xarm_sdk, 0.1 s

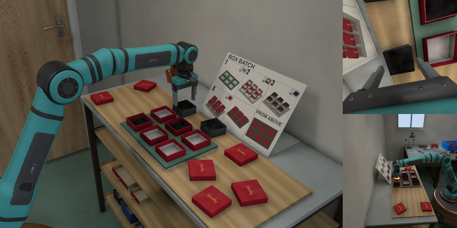R 861 300 77, 0 0 -100, -97 -22 0, 88. Camera 348 -932 780, 30 81 -50, 94 -34 0
arm.set_servo_cartesian([861.4, 300.4, 76.6, -180.0, -0.1, -77.0])
arm.set_gripper_position(676)

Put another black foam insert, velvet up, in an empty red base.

arm.set_servo_cartesian([861.9, 300.0, 55.2, -180.0, 0.4, -77.5])
